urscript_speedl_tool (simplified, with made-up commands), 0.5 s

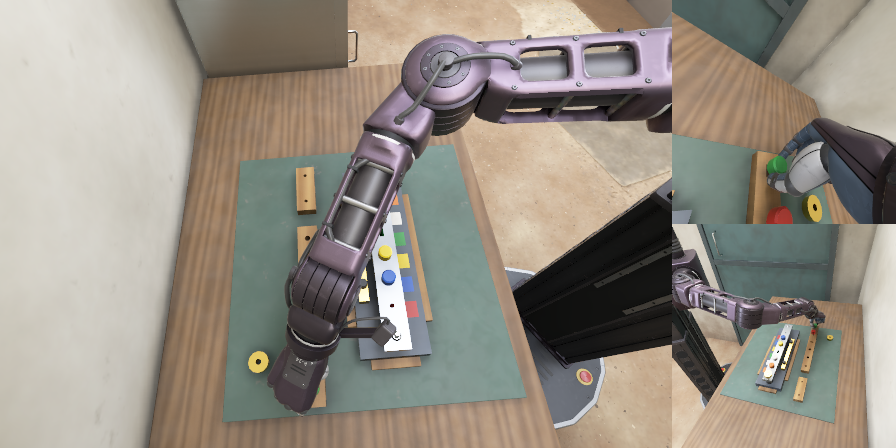R -55 549 21, 0 100 0, -44 0 -90, 10, tips 13 24 105, 13 56 106, 5 36 62, -9 34 55, -18 33 50. Base. Camera 599, -3 89 46, 100 3 0

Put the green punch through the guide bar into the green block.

speedl(in_tool([0.000, 0.000, 0.000, 0.00, 0.00, 0.00]), a=5)
rq_move(255)
set_thumb([0.001, 0.022, -0.008])
set_index([0.004, -0.021, -0.007])
set_middle([0.000, 0.000, -0.006])
set_ring([0.000, 0.000, -0.004])
set_little([-0.001, 0.000, -0.004])
set_base([0.000, 0.000, 0.000])
